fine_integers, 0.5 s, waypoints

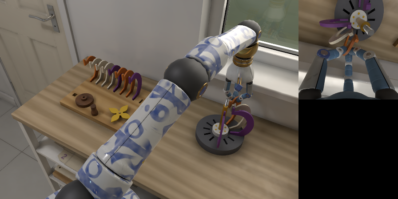R 683 -131 158, 2 -5 -100, 28 96 -5, 1, tips 0 -12 146, 4 4 145, -5 5 144. Base. Camera -81 -254 816, 62 39 -68, 52 -85 -2
68283,-13062,15777,4347,30854,-771,71,0,-1172,14569,436,447,14473,-541,461,14357,0,0,0

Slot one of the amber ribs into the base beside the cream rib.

68311,-13060,15235,4346,30861,-772,1002,0,627,13569,-1464,-853,12973,1159,-639,13057,-2,1,2
